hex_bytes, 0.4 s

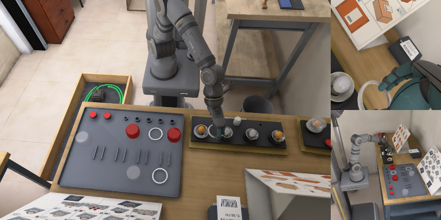R 173 747 404, 0 100 1, 17 1 -99, 36, tips 12 14 105, 19 56 103, 6 71 106. Base. Camera 1735, -2 83 55, 100 3 0

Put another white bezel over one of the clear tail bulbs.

94A8098457E68097CCBA5800800800800800800800800800800800800
